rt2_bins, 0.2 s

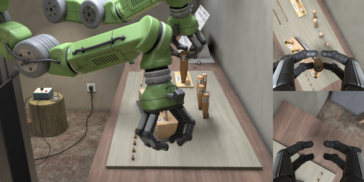R 495 -367 141, 16 -27 -95, -86 -50 0, 23, tips 18 -19 130, 18 20 131, -18 20 131, -18 -19 130. L 563 16 248, 17 30 -94, 88 -48 1, 7, tips 18 13 128, 18 -10 127, -18 -18 130, -18 18 130. Base. Camera 472 -992 535, -7 92 -38, 100 6 -3

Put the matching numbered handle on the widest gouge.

0 128 128 128 128 128 128 208 128 128 128 128 128 128 128 128 128 128 128 128 116 110 128 128 128 128 241 128 128 128 128 128 128 128 128 128 128 128 128 128 128 128
